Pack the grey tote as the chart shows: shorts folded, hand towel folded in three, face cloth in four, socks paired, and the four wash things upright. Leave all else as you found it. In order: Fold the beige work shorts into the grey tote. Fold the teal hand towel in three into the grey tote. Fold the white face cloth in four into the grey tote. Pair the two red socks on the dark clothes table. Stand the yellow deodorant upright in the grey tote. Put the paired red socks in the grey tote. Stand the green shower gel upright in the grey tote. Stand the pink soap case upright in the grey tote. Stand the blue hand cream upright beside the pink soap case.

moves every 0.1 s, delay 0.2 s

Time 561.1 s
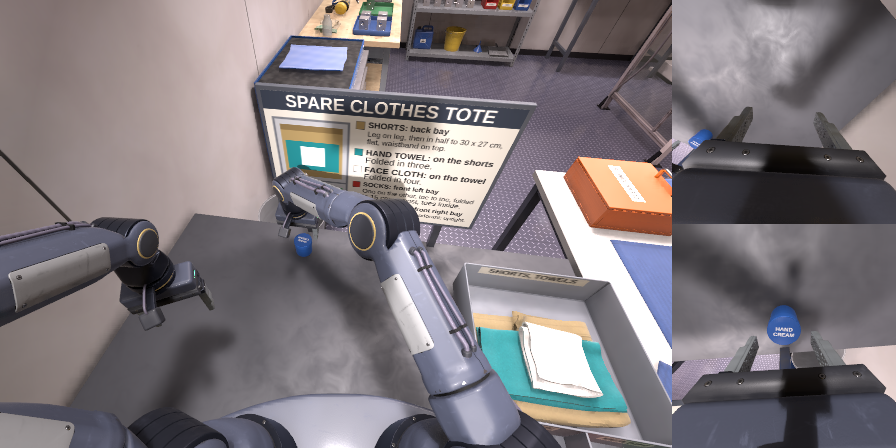C549 R477678392502599514401500516076e522592326 L428643313500600500406500466088e423537251 E500549

hold
R501505500
R501510501500499500497
R501514501
R501515501500500500496
R502519501
R502520502
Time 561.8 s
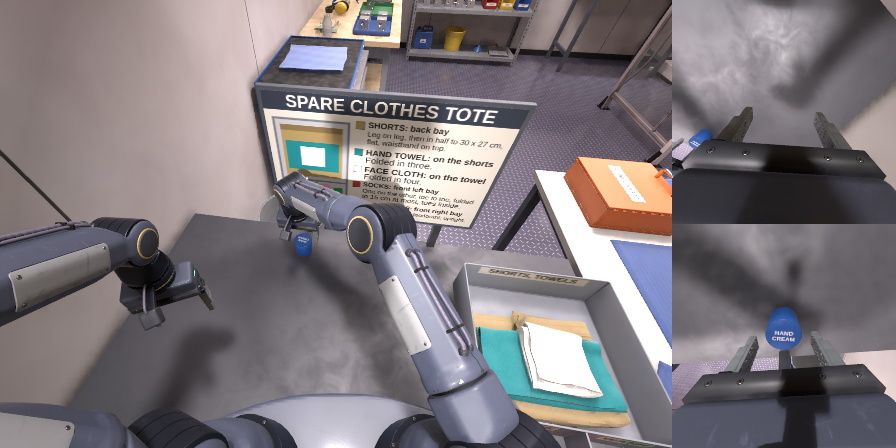C549 R477682393502599514401500515076e521595327 L428643313500600500406500466088e423537251 E500549

R501512501
R501504499
hold
hold
hold
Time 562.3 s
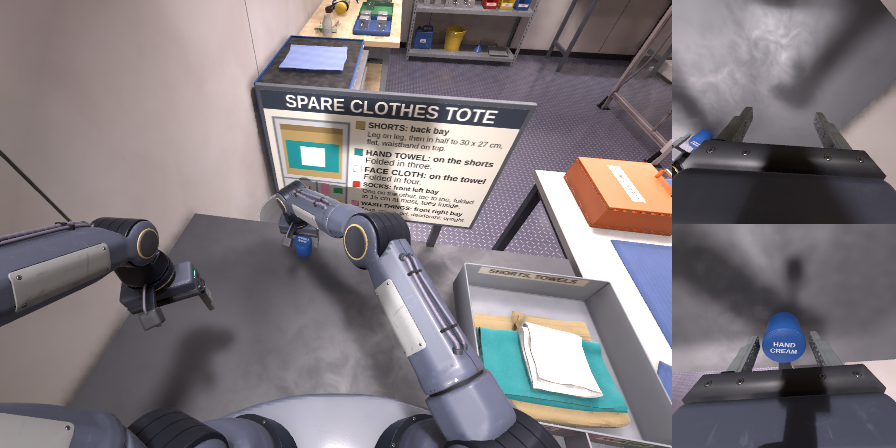C549 R477689393502599514401500515072e520601328 L428643313500600500406500466088e423537251 E500549

hold
R501499499500500500496
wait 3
R501499499500500500496
hold
R500499499500500500496
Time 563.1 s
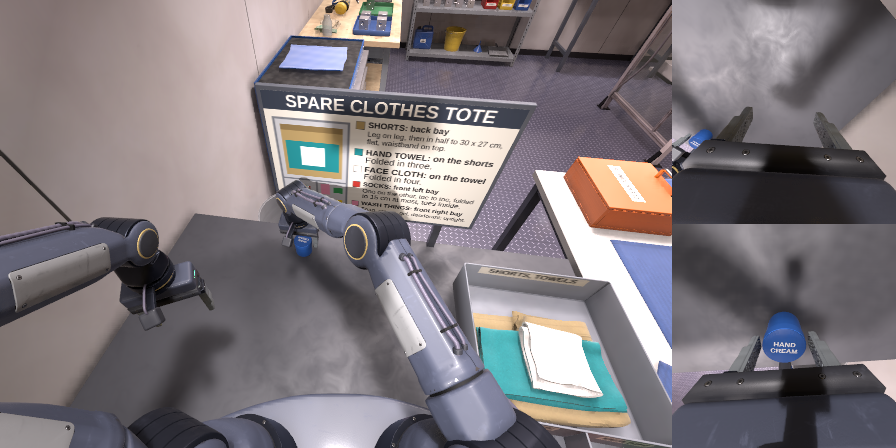C549 R477689393502599514401500515064e520601328 L428643313500600500406500466088e423537251 E500549

hold
R501499499500500500496
hold
R501499499500500500496
hold
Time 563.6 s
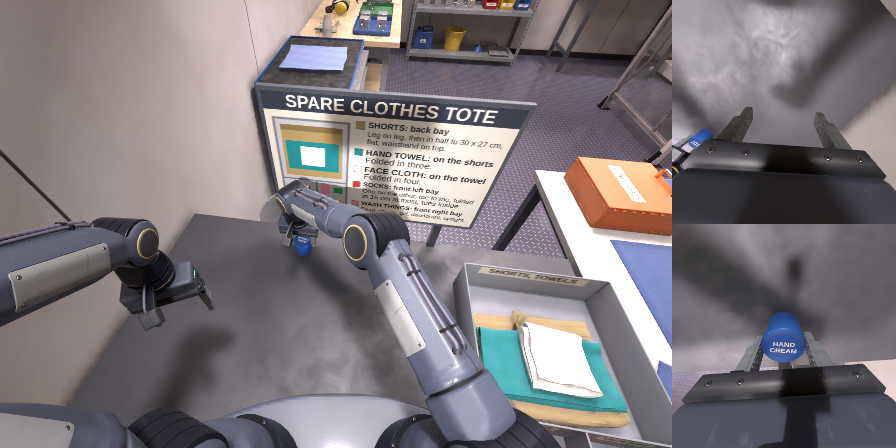C549 R477689393503599513401500515056e520601328 L428643313500600500406500466088e423537251 E500549

R501499499501500501496
hold
R501499499500500500500
hold
hold
hold
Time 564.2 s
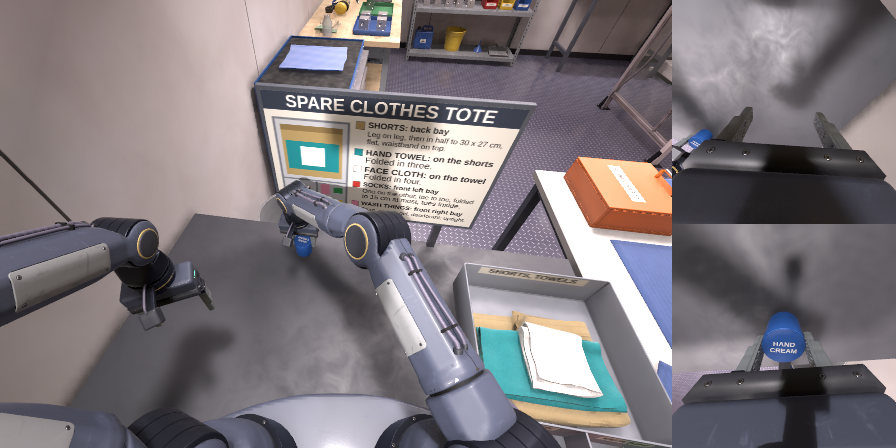C549 R477689393502599514401500515055e520601328 L428643313500600500406500466088e423537251 E500549

R501482497
R502466494
R506461490500501500500
R511469486
R517472482500502500500
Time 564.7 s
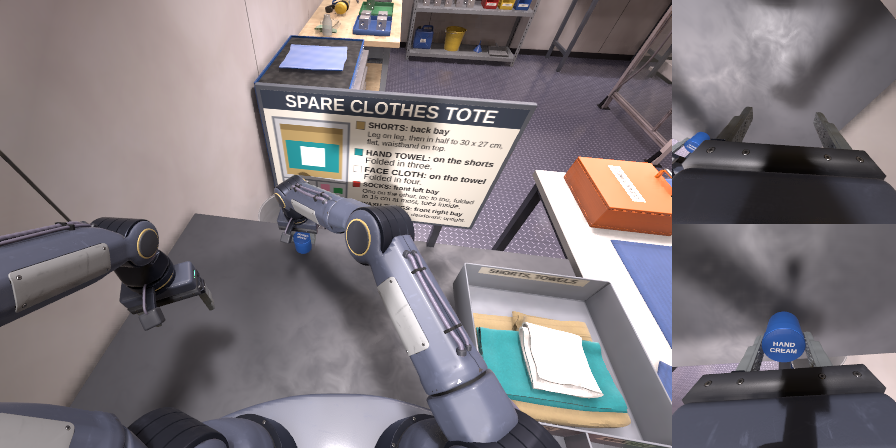C550 R477682392502599514401500515055e521595327 L428643313500600500406500466088e423537250 E500549

R522476479
R525479478500501500500e525466491
R528482479500502500500
R529485481499502500500
R531487483499502500500
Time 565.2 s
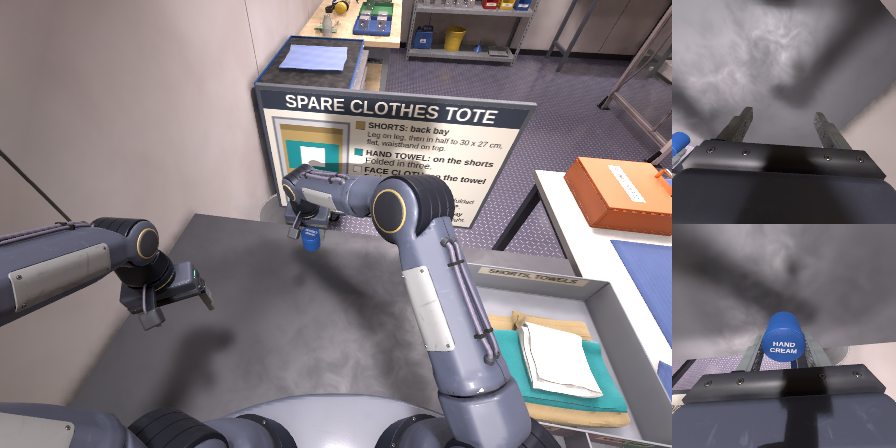C549 R486668383503599514402500518055e531575322 L428643313500600500406500466088e423537251 E500549

R533488483500502500500
R536488483500502500500
R539489484499502500500
R542489484499502500500
R543490484500502500500
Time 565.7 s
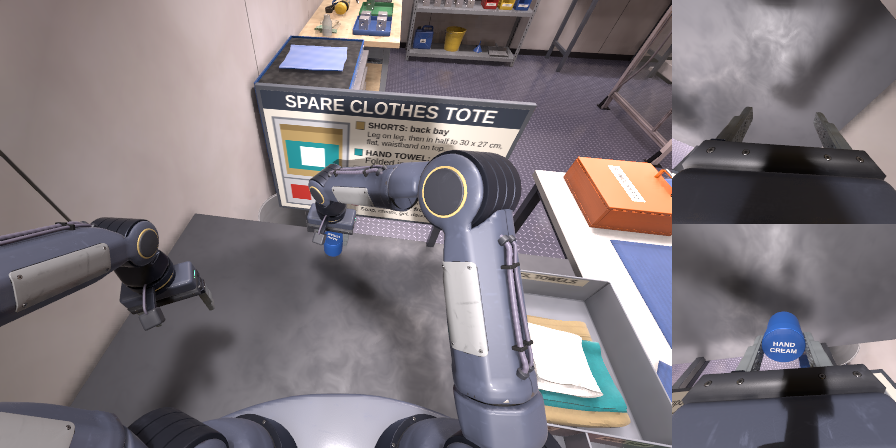C549 R503662374503599514402500521055e544561315 L428643313500600500406500466088e423537251 E500549

R543491484500502500500
R543492483500502500500
R544493483500502500500
R544494483500502499500
R542495483499502499500
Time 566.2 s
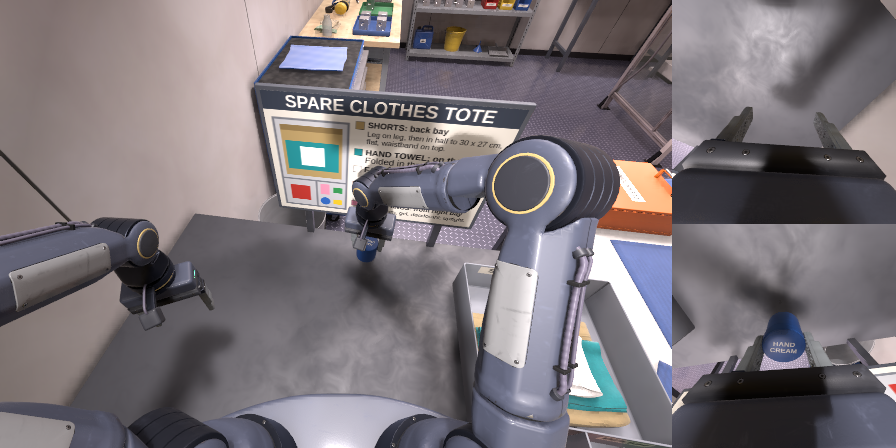C549 R525657366503599514403499525055e559552306 L427643313500600500406500466088e423537251 E500549

R541495482500502500500
R540496481500502500500
R540497480500502500500
R539498479500502500500
R539498478499502500500
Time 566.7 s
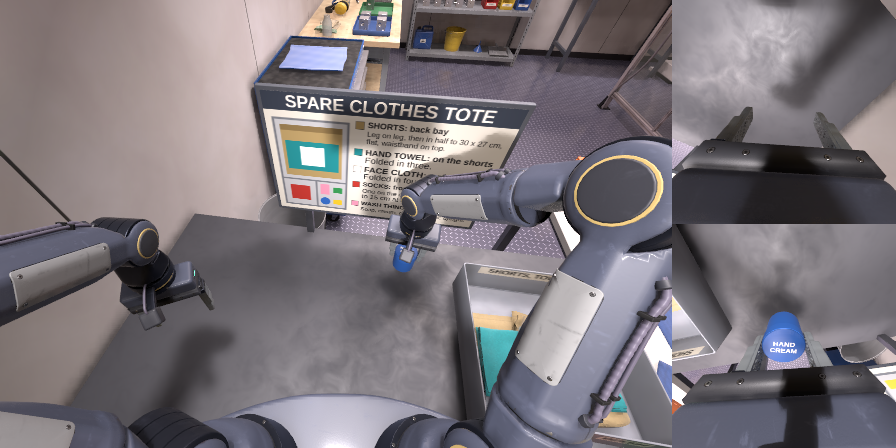C549 R548655357504599514404500528055e571546295 L427643313500600500406500466088e423537251 E500549

R540498477499502499500
R540498476500502499500
R540498475500502500500
R539498475500502500500
R537499476500502500500
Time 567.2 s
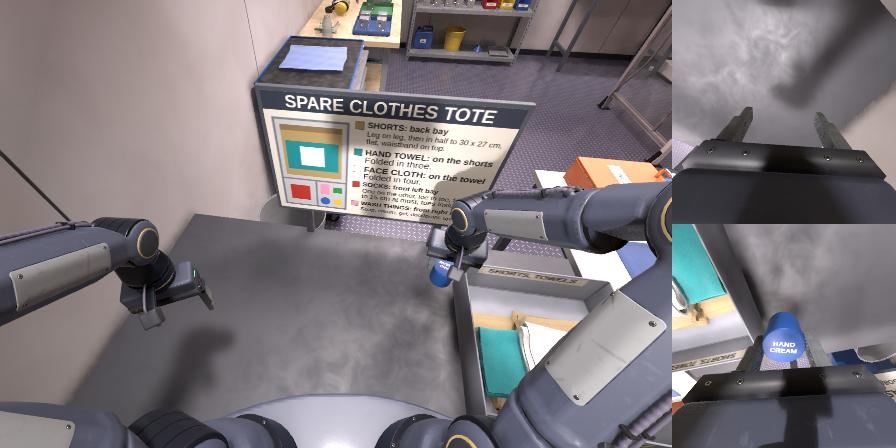C549 R570654345505599513405500532055e580542282 L427643314500600500406500466088e423537251 E500549

R524499484
hold
R500499499
hold
hold
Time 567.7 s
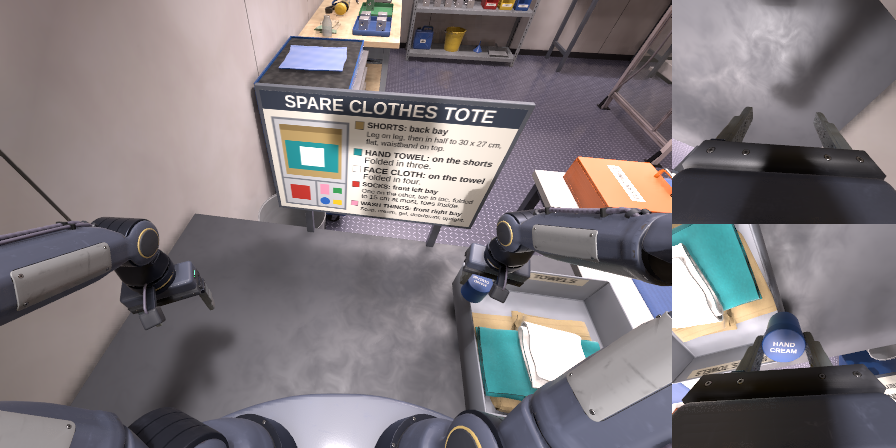C549 R584654336505599513406500534055e584540273 L427643314500600500406500466088e423537251 E500549

hold
R499499499
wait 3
R515499487500501500500
R531499476
R538498471500502500500
R537498471500502500500
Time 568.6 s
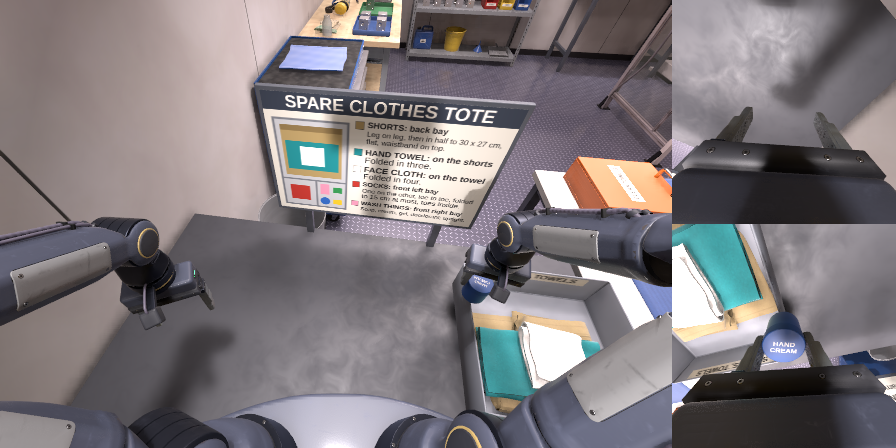C549 R586654334505599513406500535055e584540271 L427643314500600500406500466088e423537251 E500549

R534499471500502500500
R532499470500502499500
R530499469500502499500
R528499469500502500500
R525499470500502500500
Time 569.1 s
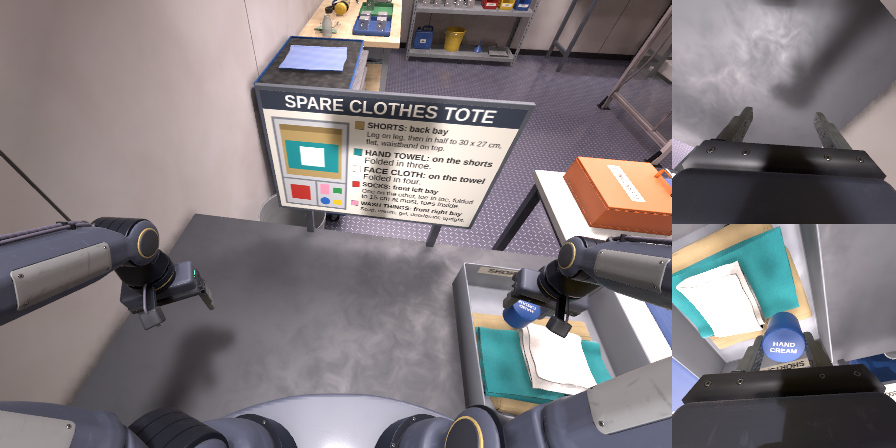C549 R605654319505599513407500538055e585538261 L427643314500600500406500466088e423537251 E500549

R523499469
R520499469500502500500
R519499467
R517499466499502500500
R517500463
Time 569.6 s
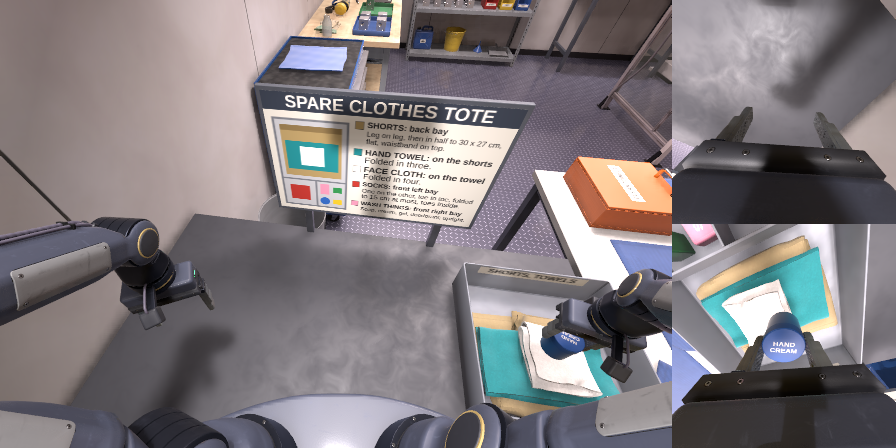C549 R618654303505599513409500541055e583537254 L427643314500600500406500466088e423537251 E500549

R516500462500502499500
R515500460
R513501459500502500500
R512501459
R511501459499502500500
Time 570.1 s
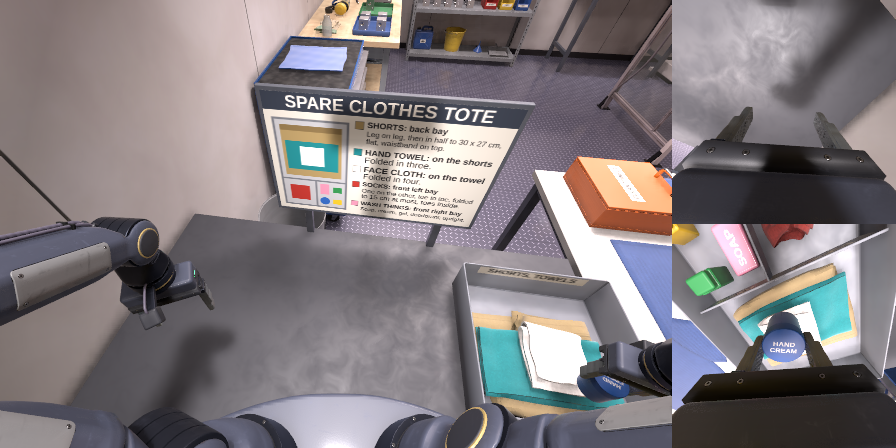C549 R627654283506599513410500544055e580536250 L427643314500600500406500466088e423537252 E500549

R510501457
R508502458500501500500
R506502458500502500500
R503502460
R501503461500501500500
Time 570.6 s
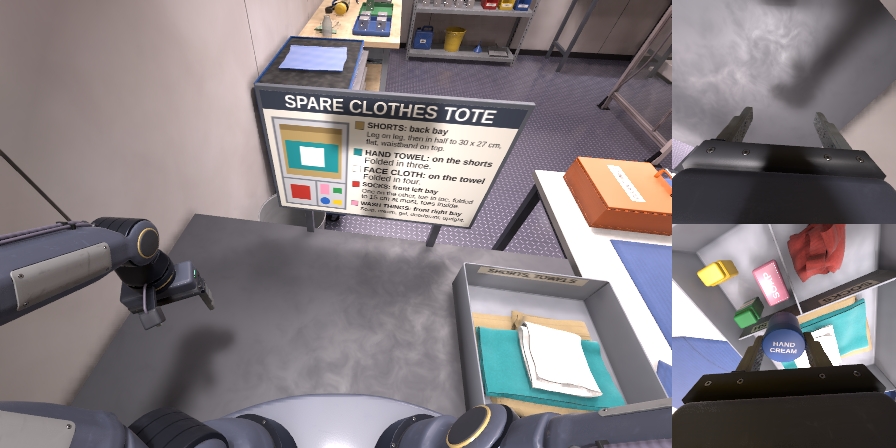C549 R633655261506599513411500546055e580536251 L427643314500600500406500466088e423537252 E500549

R499508462500501500500
R497513463
R496519462
R496521464e532517507
R498513478
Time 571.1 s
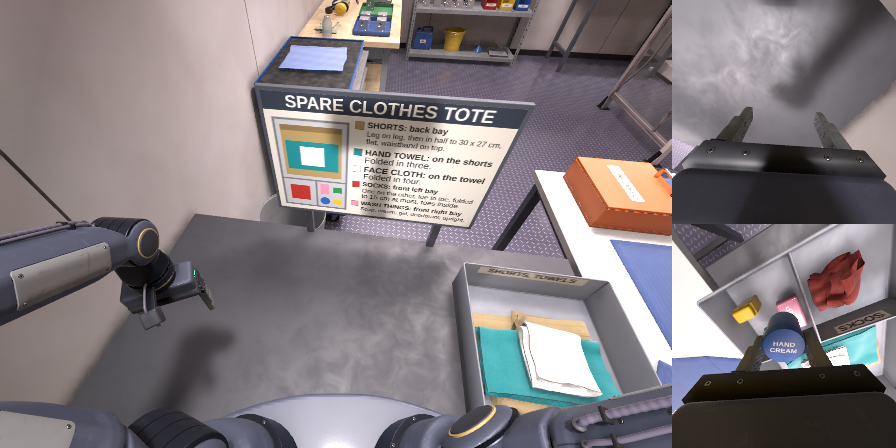C549 R633659241506599513413499548055e587539255 L427643314500600500406500466088e423537252 E500549

R499504492
hold
hold
hold
hold
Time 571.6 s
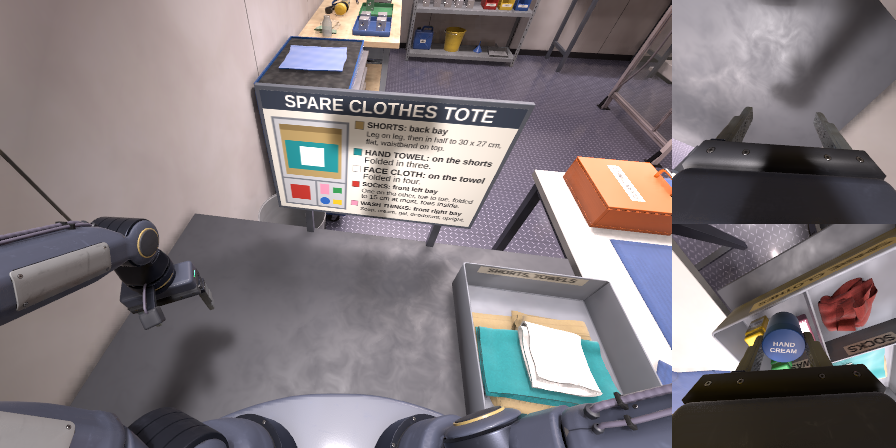C549 R632665231507599512413500548055e596544257 L427643314500600500406500466088e423537252 E500549

hold
R499499501
hold
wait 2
R500509499
R499518498
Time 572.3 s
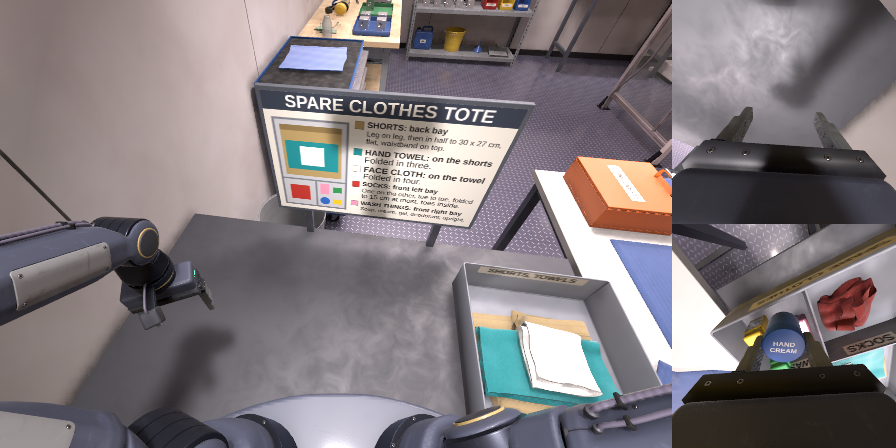C549 R632664231507599512412500548055e596544257 L427643314500600500406500466088e423537252 E500549

R499523498
R499523498
R499525499
R500527500
R500526500
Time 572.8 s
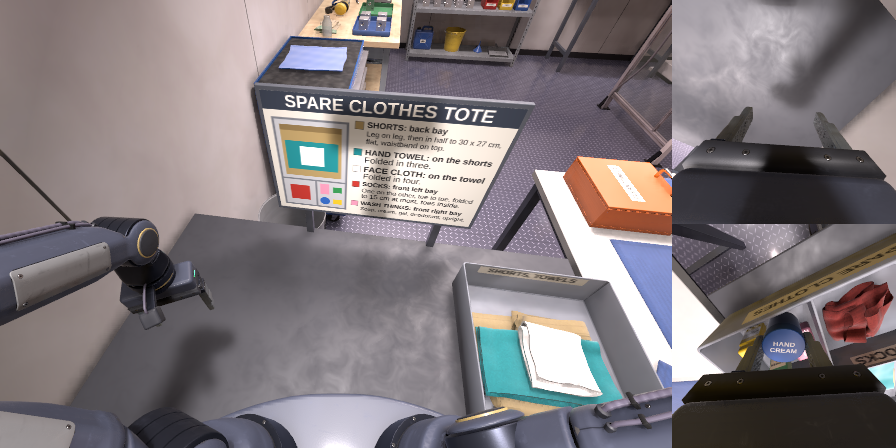C549 R632675231506599513412500548055e604550258 L427643314500600500406500466088e422537252 E500549

R499522499
R499516500
R500509500
R500505499
hold
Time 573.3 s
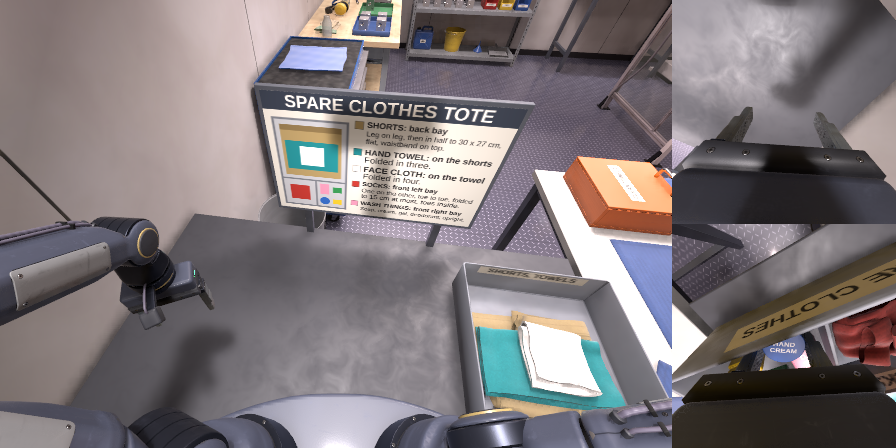C549 R632687231506599512412500548055e614559256 L427643314500600500406500466088e422537252 E500549

R499500500
hold
hold
R499500500500500500514
R499500500500500500507
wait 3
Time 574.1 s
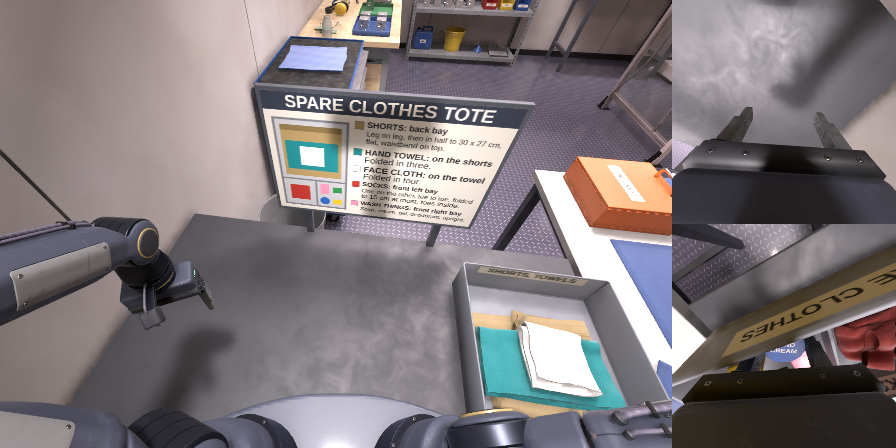C549 R632688231507599512412500548055e615560256 L427643314500600500406500466088e423537252 E500549

R500500500
hold
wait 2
R499490500
R499479500
R499471500
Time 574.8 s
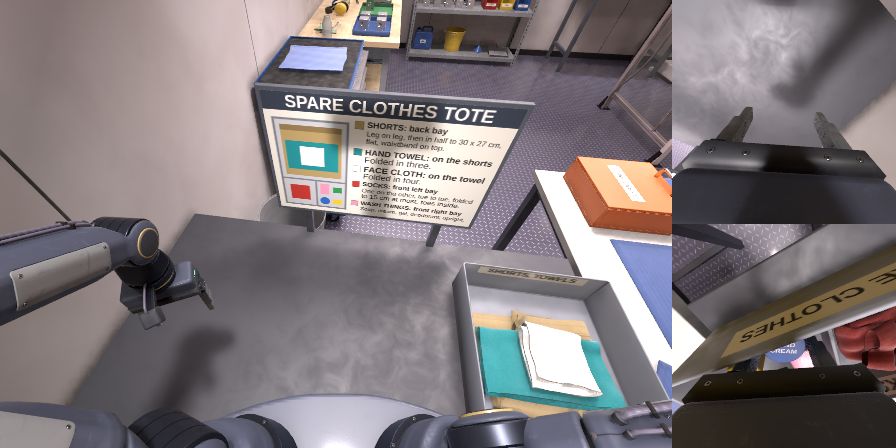C549 R632688231507599512412500548062e616560256 L427643314500600500406500466088e422537252 E500549

R500468499
R500467500
R500468501
R500470503
R500472503500500500506
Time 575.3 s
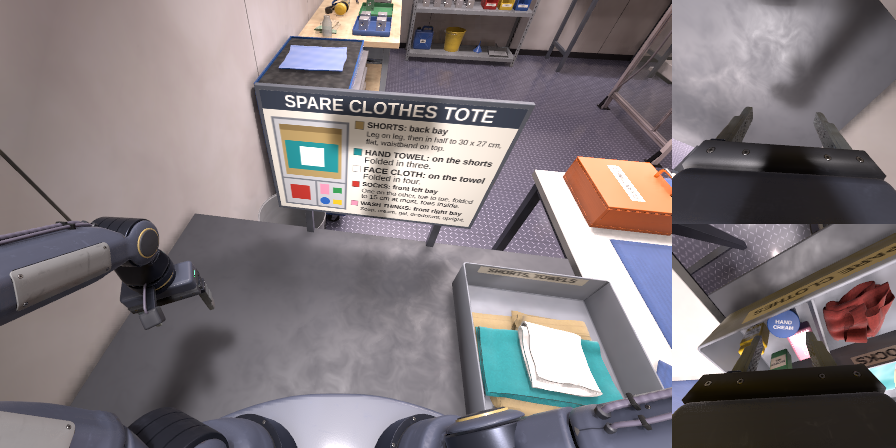C549 R632672231507599512412500548062e604549258 L427643314500600500406500466088e423537252 E500549

R500475505499498501500
R500477508498497501512
R500478511497496501500
R499479514497496502510
R499479517497496502500
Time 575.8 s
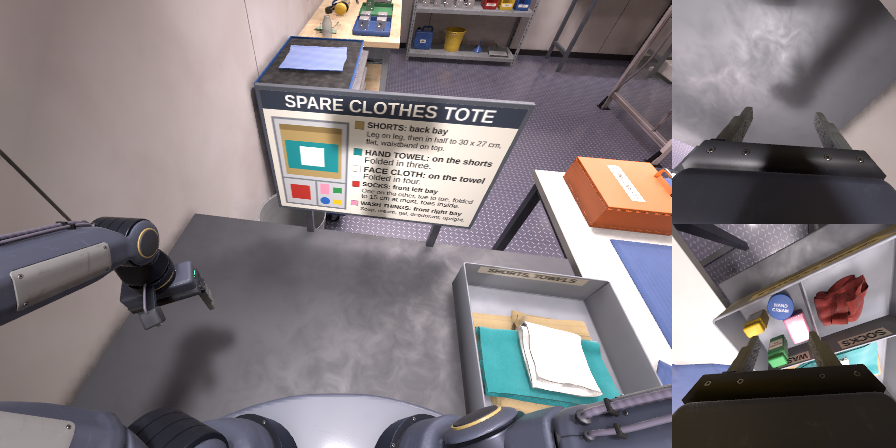C549 R632658234506599510411500546074e589540255 L427643314500600500406500466088e423537252 E500549

R499480520497496501507
R499480524498496501500
R498482526498497501506
R498483530497496501500
R497484532497496502506
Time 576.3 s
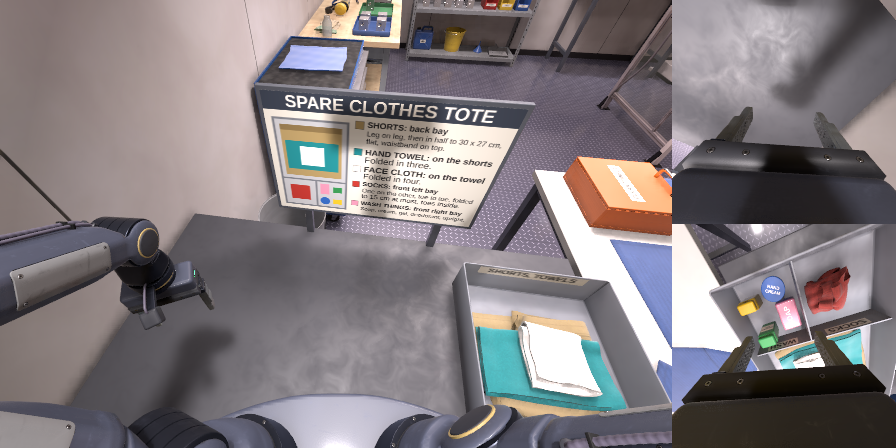C549 R632647245503600505408501539093e575535248 L427643314500600500406500466088e423537252 E500549

R497486534498496502500
R498489534498497501500
R498493521499498501500
R499497508
R500500500500500500500
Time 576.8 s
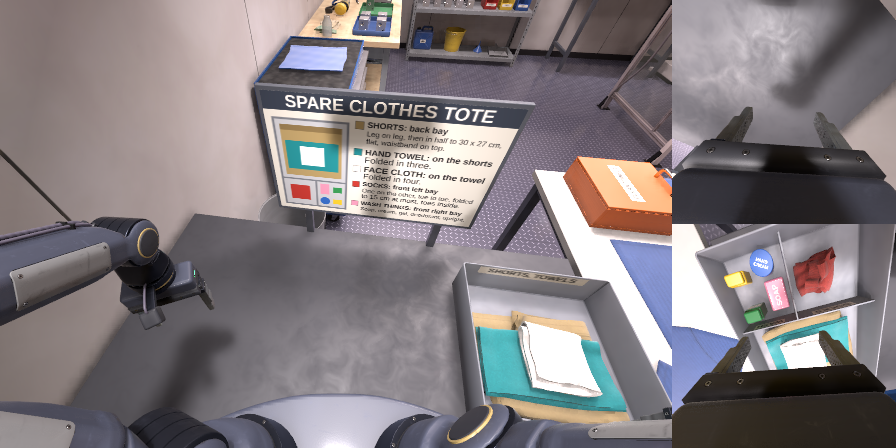C549 R631640262500600500406500533099e571534244 L427643314500600500406500466088e423537251 E500549

hold
hold
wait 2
B497500500
B489502500
B477504500
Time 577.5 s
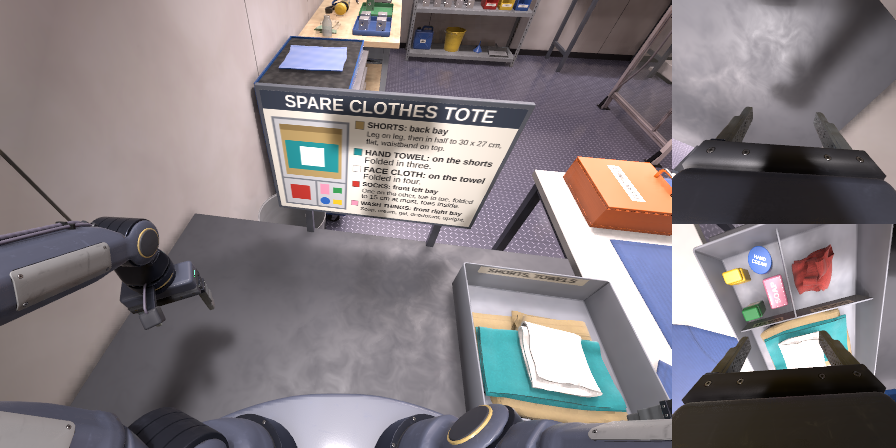C549 R631640263500600500405500533099e571534244 L427643314500600500406500466088e423537251 E500549

B464505500
B454507499
B445509499
R499499499 B440509499
B437509500
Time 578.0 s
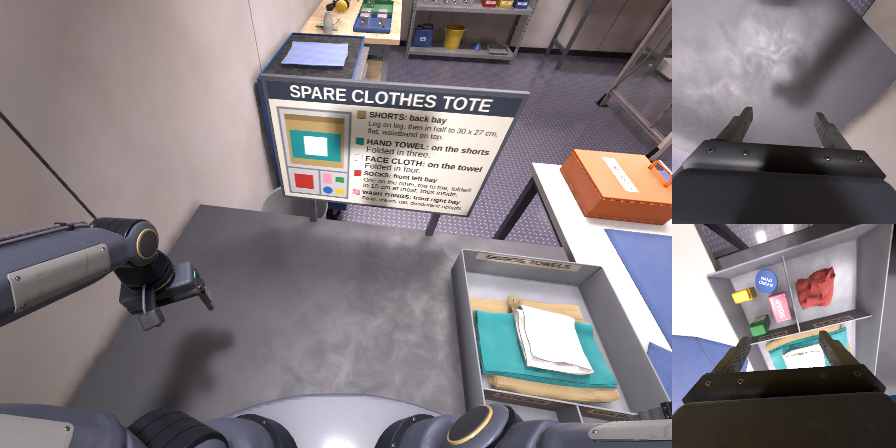C550 R631640262500600500405500533099e571534243 L427643313500600500406500466088e422537250 E500549

B437510500
B438510500
B444508499
B451507499
B460506500
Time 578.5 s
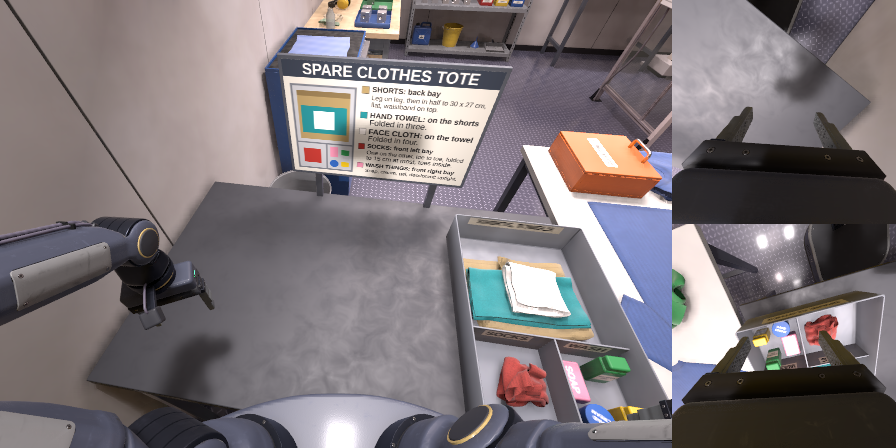C549 R631640263500600500405500533099e571534244 L427643314500600500406500466088e423537252 E500549

B472504500
B484503500
hold
hold
hold
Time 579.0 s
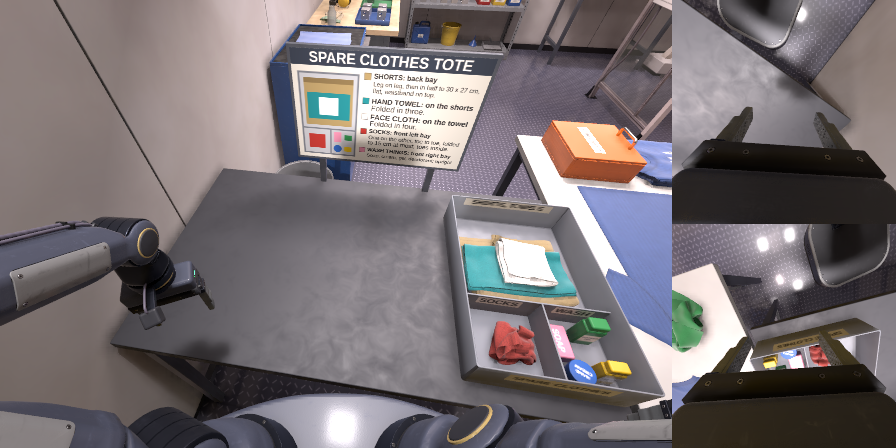C549 R631640263500600500405500533099e571534245 L427642314500600500406500466088e423537253 E500549

hold
hold
hold
hold
hold
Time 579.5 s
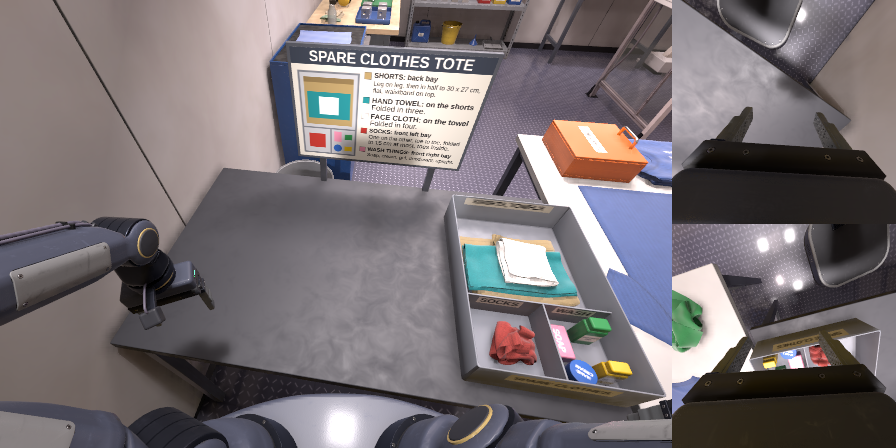C549 R631640263500600500405500533099e571534244 L427643314500600500406500466088e423537252 E500549

hold
hold
hold
hold
hold
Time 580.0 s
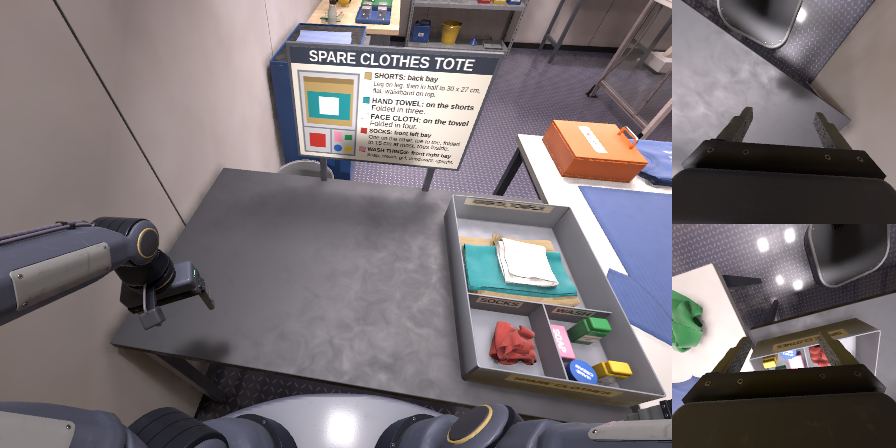C549 R631640263500600500405500533099e571534244 L427643314500600500406500466088e423537251 E500549

hold
hold
